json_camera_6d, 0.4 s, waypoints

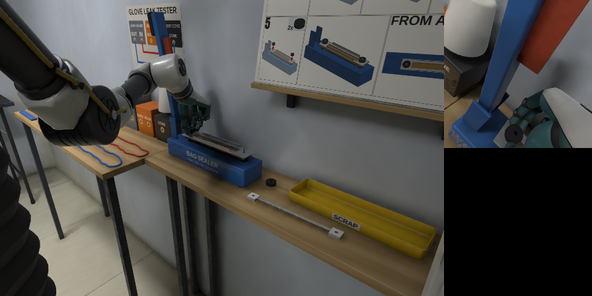R -93 -61 918, -2 89 45, 52 -37 77, 21, tips 14 28 124, 24 64 125, 7 64 124, -10 40 65, -21 39 59. Base. Camera 424, -3 -91 -41
{"arm": {"position": [-0.093, -0.061, 0.918], "rotation": [-0.854, -0.250, 0.457, 0.520, -0.373, 0.768], "gripper": 0.021, "thumb": [0.014, 0.028, 0.124], "index": [0.024, 0.064, 0.125], "middle": [0.007, 0.064, 0.124], "ring": [-0.010, 0.040, 0.065], "little": [-0.021, 0.039, 0.059]}, "base": [0.000, 0.000, 0.000]}

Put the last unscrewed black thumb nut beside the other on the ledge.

{"arm": {"position": [-0.093, -0.066, 0.916], "rotation": [-0.973, -0.119, 0.199, 0.231, -0.437, 0.869], "gripper": 0.005, "thumb": [0.017, 0.049, 0.117], "index": [0.022, 0.052, 0.122], "middle": [0.006, 0.057, 0.122], "ring": [-0.010, 0.040, 0.061], "little": [-0.020, 0.039, 0.054]}, "base": [0.000, 0.000, -0.001]}
